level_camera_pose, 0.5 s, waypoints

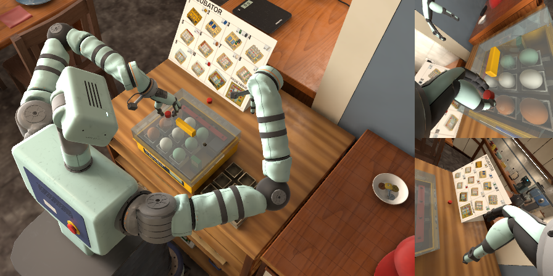R 142 899 733, 0 100 0, 6 0 100, 81, tips 13 -10 103, 17 89 104, 4 89 105. L -131 1011 757, 0 100 1, -100 0 -4, 25, tips 13 -19 105, 18 -57 105, 4 -58 106. Base. Camera 1999, 0 84 55, 100 0 0
R535725433500600500506500600081t500500500i500500500m500500500 L467753439500600501400500496025t500500500i500500500m500500500 B500500500

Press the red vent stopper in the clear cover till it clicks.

R536725433i501500501 L467751439500600501400500496030t500501500i500497500m500497500
